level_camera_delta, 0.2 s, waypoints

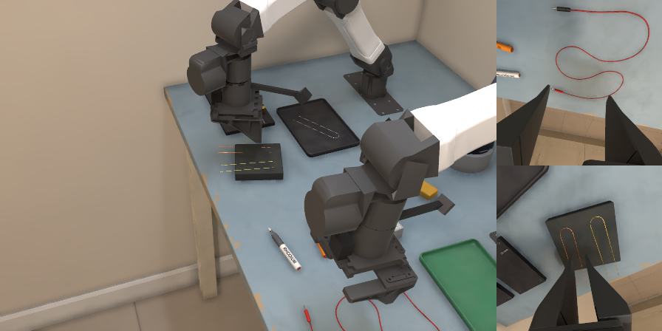R 16 698 915, -1 100 3, -5 3 -100, 17. L 186 656 514, -10 99 2, 34 5 -94, 75. Camera 771, 0 65 76, 100 1 0

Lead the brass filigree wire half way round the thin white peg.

R478515475500491500500 L500500500
